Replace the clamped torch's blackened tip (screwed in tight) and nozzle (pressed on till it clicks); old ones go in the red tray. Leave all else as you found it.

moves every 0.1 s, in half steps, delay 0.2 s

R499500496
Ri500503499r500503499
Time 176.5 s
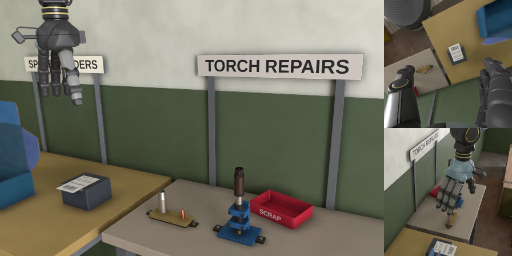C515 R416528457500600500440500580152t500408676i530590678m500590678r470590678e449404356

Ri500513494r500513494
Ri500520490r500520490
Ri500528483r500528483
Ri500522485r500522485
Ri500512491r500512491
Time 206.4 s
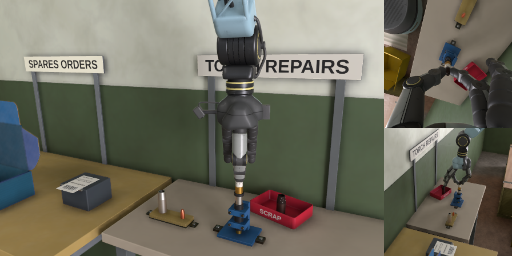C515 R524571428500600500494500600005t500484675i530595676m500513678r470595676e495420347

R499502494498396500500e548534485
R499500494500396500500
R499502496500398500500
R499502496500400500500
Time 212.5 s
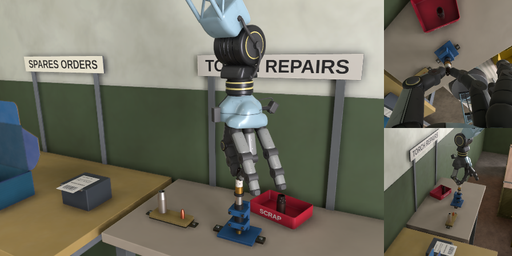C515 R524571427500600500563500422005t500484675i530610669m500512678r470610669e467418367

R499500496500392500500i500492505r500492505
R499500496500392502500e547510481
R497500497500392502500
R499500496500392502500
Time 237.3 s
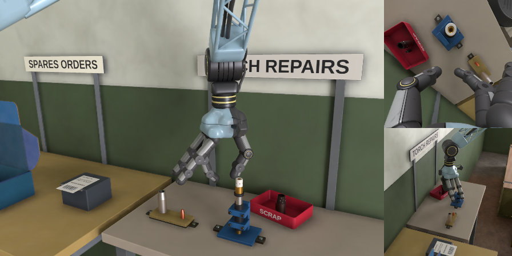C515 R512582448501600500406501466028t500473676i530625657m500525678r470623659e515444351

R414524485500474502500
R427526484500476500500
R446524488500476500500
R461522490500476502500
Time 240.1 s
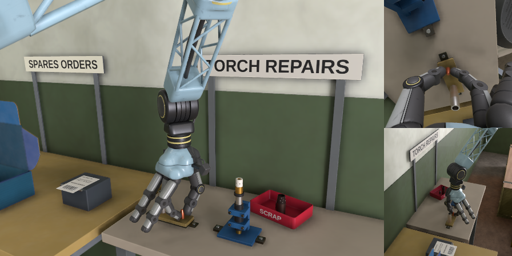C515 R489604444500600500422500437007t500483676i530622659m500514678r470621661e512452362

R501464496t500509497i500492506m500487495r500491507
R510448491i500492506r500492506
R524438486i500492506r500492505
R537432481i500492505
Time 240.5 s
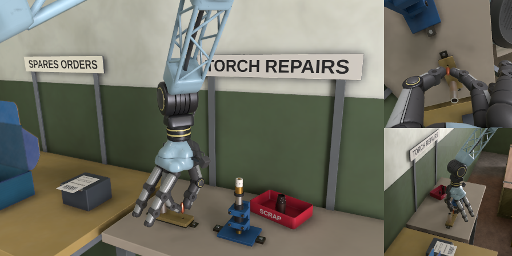C515 R490595443500600500422500437006t500484675i530613667m500514677r470611668e512447358

R546432477i500492505r500496503
R551434474i500494504r500494504
R555436471500502500500i500493504r500495503e515486460
R555438471i500495502r500500499
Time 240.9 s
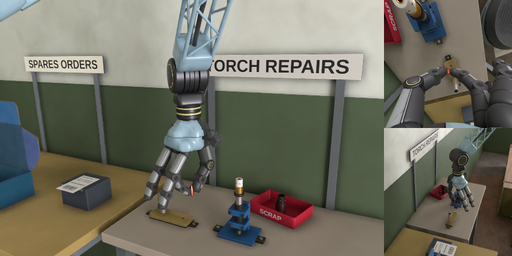C515 R498583439500600500422500437006t500484675i530605672m500514678r470606672e513439347

R557440473i500498501r500501499
R559444470i500498501r500498501
R561448470i500496502r500495503
R563456469498502500500i500497501r500496502
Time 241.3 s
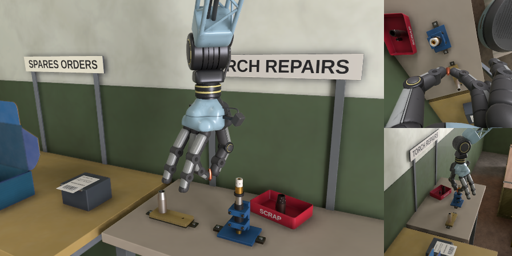C515 R510571434500600501422501437006t500484675i530601674m500514678r470603673e516434336

R557466473
R544490478i500498501r500499500
R531508483i500497501r500498501
R516520488
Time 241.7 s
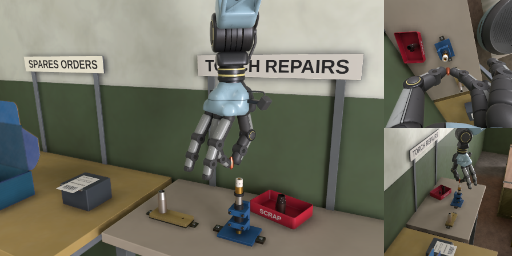C515 R522564428500600500422500438006t500484675i530597675m500514678r470599675e517432328

R505520495r500497501
R500514498
R500508498
hold
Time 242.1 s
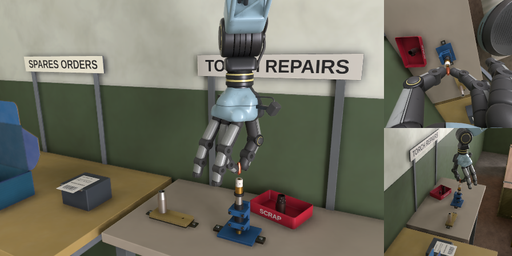C515 R524567427500600500421500438006t500484675i530594676m500514678r470596676e519434328

R499502496
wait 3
R500502498
R500504498
R500506498
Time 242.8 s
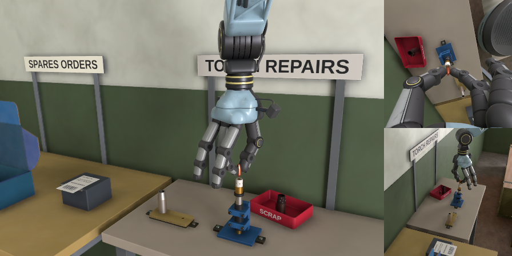C515 R524568427500600500421500438006t500484675i530594676m500514678r470595676e519434328

R500508498
R499508496
R499508496
R499506496
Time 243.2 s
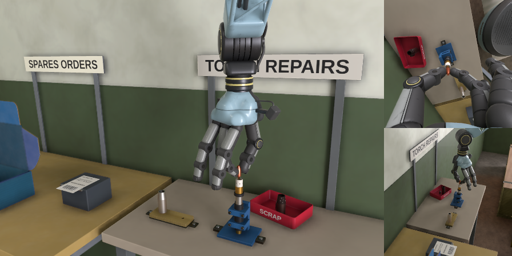C515 R524570428500600500421500438006t500484676i530594676m500514677r470595676e519435329

R499500496
hold
hold
R498500498
hold
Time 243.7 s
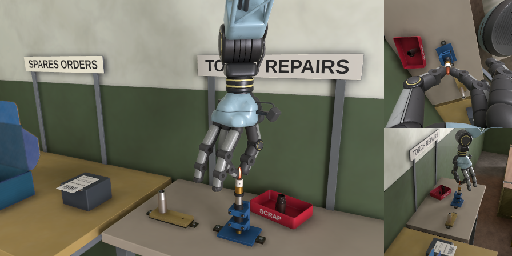C515 R524570428500600500421500438006t500484676i530594676m500513677r470595676e519435329

hold
R498502498502510500500
R500502498502520500500
R500502498500530500500
R500504498500540500500
R500504498500564500500
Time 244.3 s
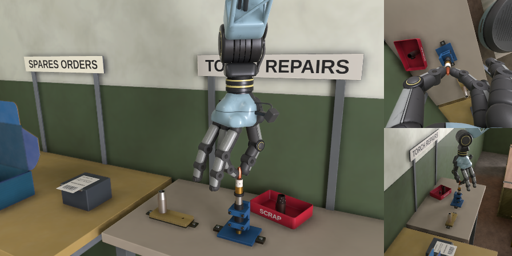C515 R524570428500600500414500448006t500484676i530594676m500513677r470595676e518433330

R500502498502586500500
R500502498502598500500
R500502498500600500500
R500502498500600500500
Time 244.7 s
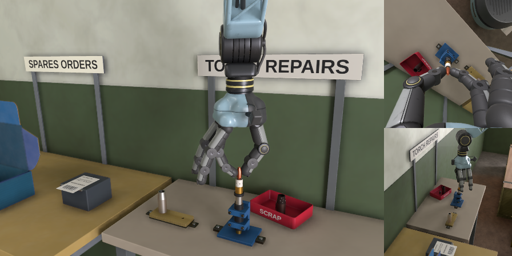C515 R524570428500600500400500501006t500484676i530594676m500513677r470595676e512428334

R500502498500600500500
R500502498500600498500e465492545
R500502498500602500500
R499502496500602500500
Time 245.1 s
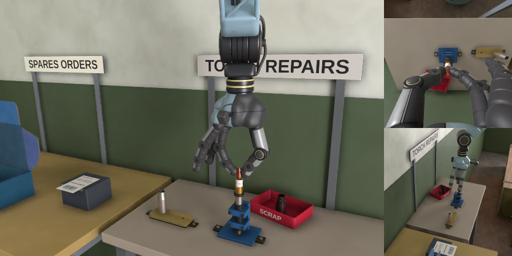C515 R524570428500600500425500567006t500484676i530594676m500513677r470595676e504424340

R499502496500604500500
R500502498500604498500
R499502496500604498500
R499502496500602500500
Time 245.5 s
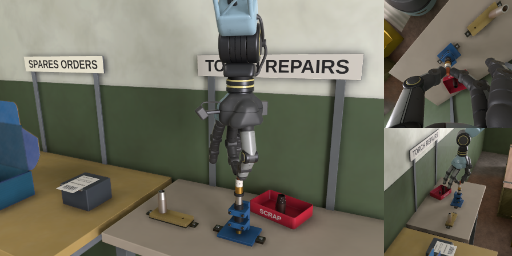C515 R524570428500600500500500600006t500484676i530594676m500513677r470595676e495420346

R499502496502604500500
R499502496502604498500
R499502496500604498500
R500502498500604500500
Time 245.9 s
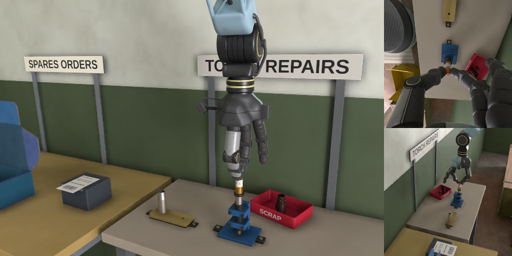C515 R524570428500600500561500579006t500484676i530594676m500514677r470596676e487418352

R499500496500604500500
R499500496500604500500
R499500496500604500500
R499500496500604500500
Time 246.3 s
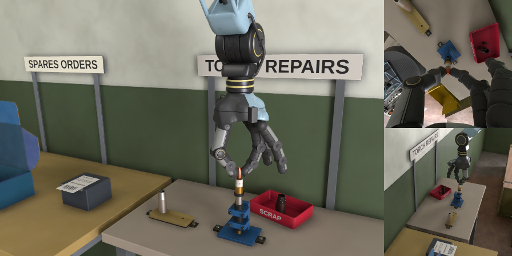C515 R524570428500600500599500516006t500484676i530594676m500514678r470596676e478417358

R499500496500604500500e463514543
R499500496500604498500
R499500496500606498500
R497498497500606498500
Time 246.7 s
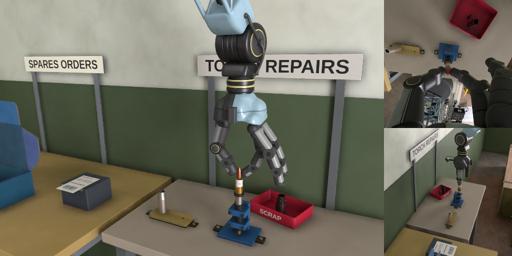C515 R524570428500600500583500445006t500484676i530594676m500513677r470596676e471417364

R500498498500604500500
R499498496500604500500
R499498496500604500500
R499498496500598498500
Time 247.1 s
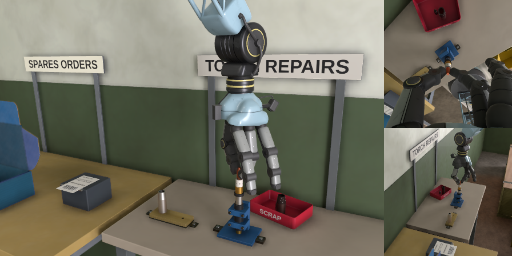C515 R524570428499600500522500402006t500484676i530594676m500514678r470596676e462419371

R500496498500576498500
R500494498500550498500
R499494496502528500500
R499492496502516500500
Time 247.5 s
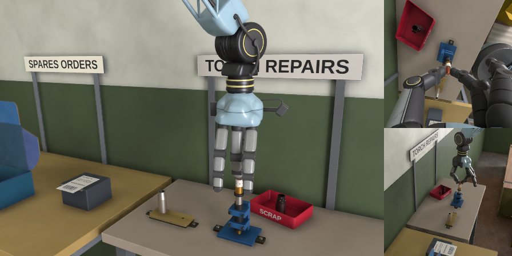C515 R524570428500600500467500406006t500484676i530594676m500514678r470596676e455421376

R499492496500508500500t500510496m500486495r500499500
R500494498
hold
hold
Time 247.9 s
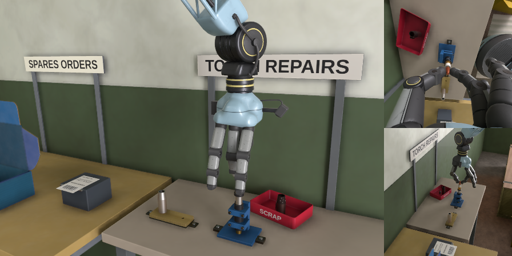C515 R524570427500600500459500409006t500484676i530594676m500513678r470595676e454421376

R499500496
hold
hold
hold
R499500496
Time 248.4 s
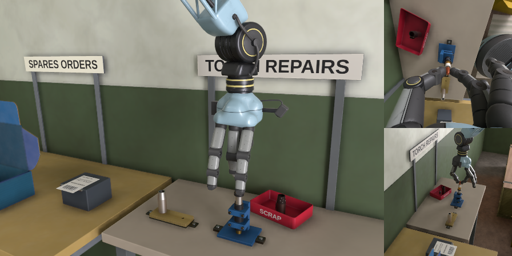C515 R524570427500600500459500409006t500484676i530594676m500513678r470594676e454421376

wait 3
R500496498500504500500m500487495
R500494498500506500500t500505498m500494498
R500494498502502500500t500499500m500499500
R499496496502490500500m500501500
R499498496500454500500t500499500
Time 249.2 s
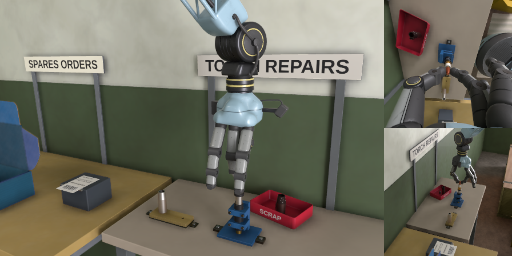C515 R524570428500600500458500409009t500483676i530594676m500515679r470594676e454421376

R499500496500418500500t500499500m500500499
R502502498500400500500t500498499i500502499m500502499r500502499
R501502496500396502500t500495500i500507497m500505499r500507497
R500502498500396502500i500518490r500518490
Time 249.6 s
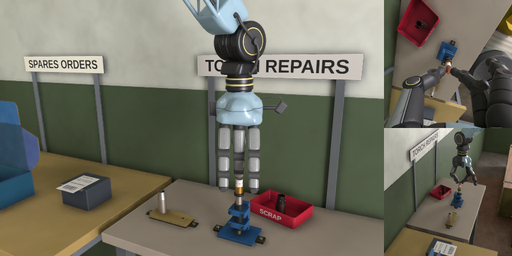C515 R524570427500600500505500400011t500482676i530594676m500516678r470595676e459419372

R500502498500396502500t500498500i500520488m500503500r500520488
R499500496500396500500i500518488r500519487
R499502496500396500500i500513490r500513490
R499502496500396502500i500509493r500508494
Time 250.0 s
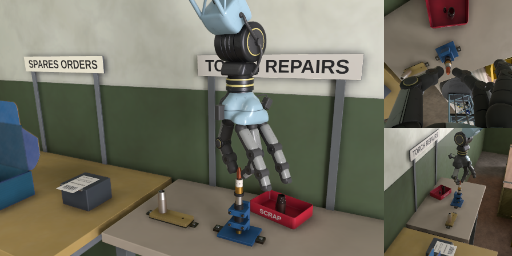C515 R524570428500600500572500430018t500478676i530615665m500520678r470615664e467417366

R499502496500394502500i500506495r500505496
R502500498502394502500r500503498
R500500498502392502500
R501500496500392500500
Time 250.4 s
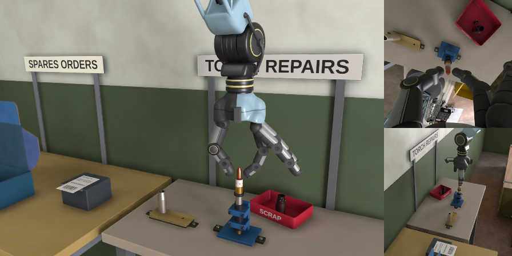C515 R524570428500600500600500509018t500478676i530624657m500520678r470624657e475417360

R501502496500392500500
R500502498500392502500e547518483
R500502498500394502500
R501502496500396500500
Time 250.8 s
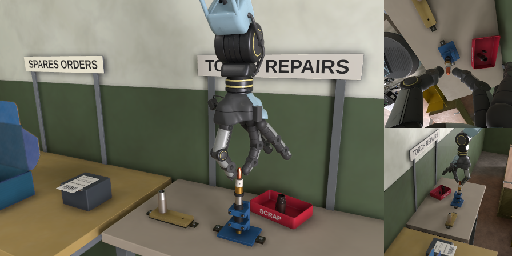C515 R524570428500600500571500570018t500478676i530624657m500520678r470625657e484417354

R499502496500396500500
R499502496500396502500
R499502496500398502500
R500502498500398500500
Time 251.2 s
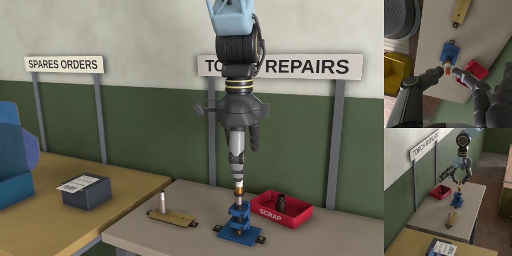C515 R524570428500600500503500600018t500478676i530624657m500520678r470625657e493419348

R500502498500398500500e546530487
R502502498500396500500
R501502496500398502500
R500502498500400502500
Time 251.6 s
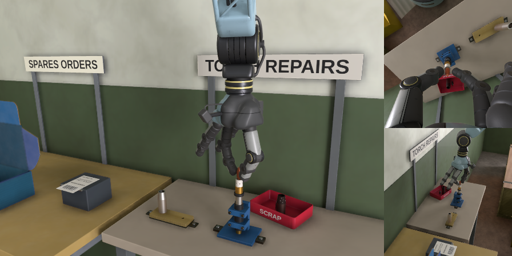C515 R524571428500600500435500576018t500478676i530624657m500520678r470625657e501423342

R500502498500400500500
R502502498500400500500
R499502496500402500500
R500502498500402500500t500504500m500497500
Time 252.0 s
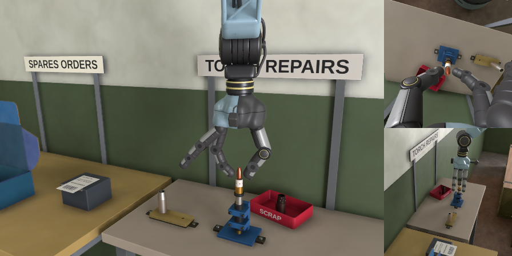C515 R524571428500600500401500513018t500478676i530624657m500520678r470625657e510427336

R500502498500402500500t500505500m500495500e543544492
R500500498500412500500t500505500m500495500
R501502496500444502500t500505500m500495500
R497500497500476502500t500505500m500499500
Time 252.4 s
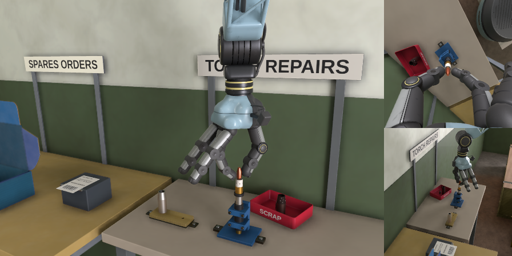C515 R524571428500600500415500447011t500482676i530624657m500516678r470625657e518433331

R500500498500498500500t500502499m500497499
R500502498500518500500t500505497i500496504m500491496r500497503
R499502496500554500500t500509496i500493506m500486494r500493506
R499500496502584500500t500509496i500493506m500485494r500493506
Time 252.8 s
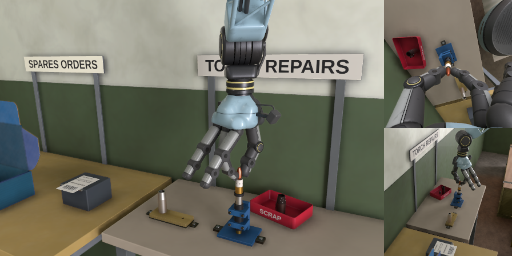C515 R524571428500600500418500442008t500484676i530624658m500515678r470624658e519434330

R499498496502598498500i500492506r500492506
R499498496500600500500i500492506r500492506
R500500498500600500500t500509496i500492506r500492506
R499500496500600500500i500492505m500487495r500492505
